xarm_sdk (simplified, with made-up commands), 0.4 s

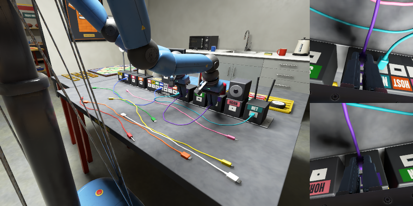R 565 -297 63, 40 1 -92, -1 100 0, 11. L 565 -114 63, 39 1 -92, -1 100 1, 11. Base. Camera -167 -625 377, 65 66 -39, 71 -70 -1
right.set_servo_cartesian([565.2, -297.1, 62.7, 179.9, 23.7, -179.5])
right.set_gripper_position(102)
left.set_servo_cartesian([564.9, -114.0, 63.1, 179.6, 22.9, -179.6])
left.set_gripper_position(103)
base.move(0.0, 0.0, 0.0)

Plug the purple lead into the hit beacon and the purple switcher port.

right.set_servo_cartesian([573.1, -297.5, 56.6, 179.7, 22.8, -179.5])
right.set_gripper_position(2)
left.set_servo_cartesian([572.8, -114.4, 57.0, 179.4, 22.0, -179.6])
left.set_gripper_position(2)
base.move(0.4, -0.1, 0.1)
